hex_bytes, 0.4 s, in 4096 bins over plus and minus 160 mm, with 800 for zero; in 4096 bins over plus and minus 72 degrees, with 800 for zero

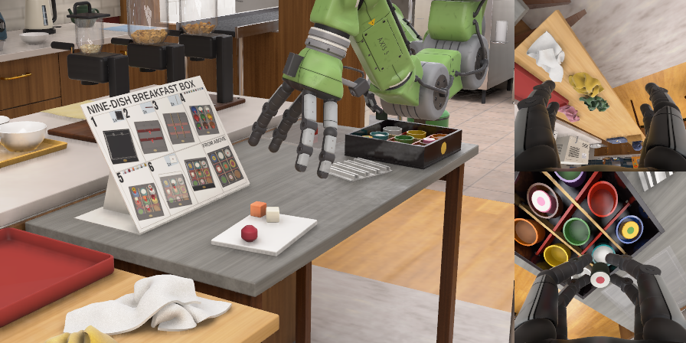R 360 521 2405, 0 100 -1, -99 0 -16, 18, tips 18 -18 145, 18 15 144, -18 22 146, -18 -23 146. L 42 319 1180, -34 93 -16, 43 0 -90, 126, tips 18 74 147, 18 -74 147, -18 -74 147, -18 74 147. Base. Camera 642, 0 28 96, 100 0 0

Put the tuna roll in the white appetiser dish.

61C6058B0800800800DB98008008008008008008008008008008008008057F87F8800800800000800800800800800800800800800800800800800800800
